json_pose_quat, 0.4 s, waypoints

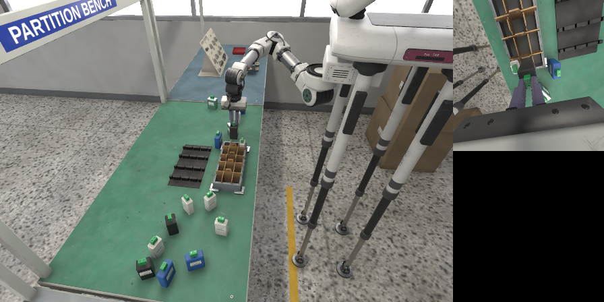R 589 104 192, 0 -1 -100, 99 14 0, 12. Base. Camera 320 1067 852, 24 -73 -64, -96 -29 -2
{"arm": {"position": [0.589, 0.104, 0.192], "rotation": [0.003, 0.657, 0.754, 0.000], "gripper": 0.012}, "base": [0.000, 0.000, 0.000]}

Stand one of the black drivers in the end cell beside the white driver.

{"arm": {"position": [0.587, 0.107, 0.146], "rotation": [0.002, 0.657, 0.754, 0.001], "gripper": 0.000}}
